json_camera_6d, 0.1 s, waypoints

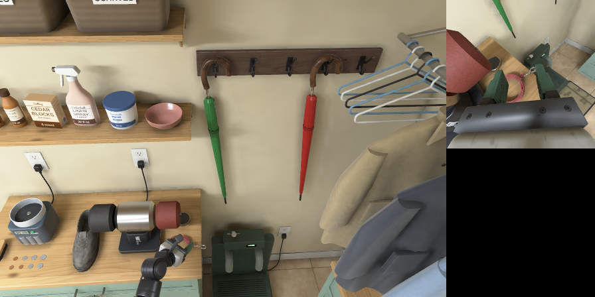R -159 385 1253, 48 -23 85, 83 43 -35, 50. Camera 1303, 2 -73 -69
{"arm": {"position": [-0.159, 0.385, 1.253], "rotation": [0.284, -0.871, -0.401, 0.831, 0.432, -0.349], "gripper": 0.050}}

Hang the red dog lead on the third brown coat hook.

{"arm": {"position": [-0.158, 0.420, 1.287], "rotation": [0.313, -0.909, -0.273, 0.840, 0.400, -0.367], "gripper": 0.050}}
